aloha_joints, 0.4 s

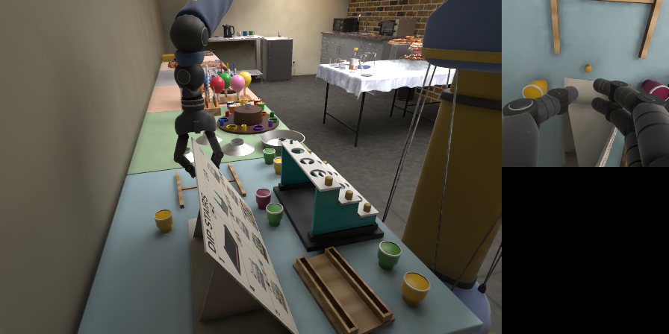R joints 93 50 -124 84 -53 7 -29, 816 -467 146, 5 9 -99, -90 43 -1, 20, tips 0 -22 176, 15 20 178, -15 20 178. Torso joints 880. Base. Camera 1178 184 543, -57 -67 -47, -75 66 -3
[1.624, 0.874, -2.165, 1.469, -0.926, 0.126, -0.512, 0.13, 0.000, -0.022, 0.176, 0.015, 0.020, 0.178, -0.015, 0.020, 0.178, 0.880, 0.000, 0.000, 0.000]

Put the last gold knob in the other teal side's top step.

[1.515, 0.829, -2.178, 1.385, -0.824, 0.111, -0.529, 0.13, 0.000, -0.022, 0.176, 0.015, 0.020, 0.178, -0.015, 0.020, 0.178, 0.882, 0.000, 0.000, 0.000]
